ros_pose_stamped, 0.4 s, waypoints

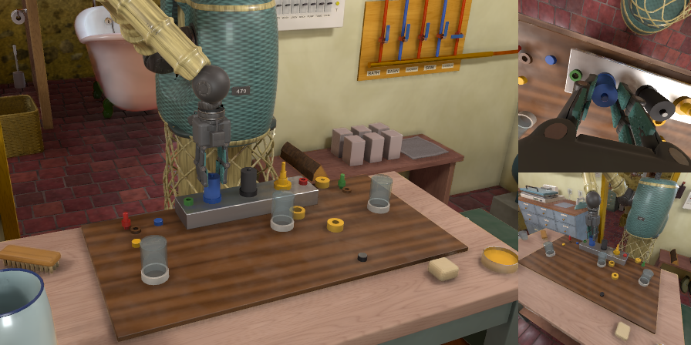R 638 -207 124, 1 0 -100, -10 100 0, 35. Camera 1878 -522 731, -85 30 -42, 32 95 3
pose: {position: {x: 0.6376, y: -0.2074, z: 0.1244}, orientation: {x: -0.049, y: 0.999, z: 0.000, w: 0.004}}
gripper: {position: 0.0351}

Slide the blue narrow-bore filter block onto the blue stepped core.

pose: {position: {x: 0.6378, y: -0.2078, z: 0.1231}, orientation: {x: -0.049, y: 0.999, z: 0.001, w: 0.004}}
gripper: {position: 0.0512}
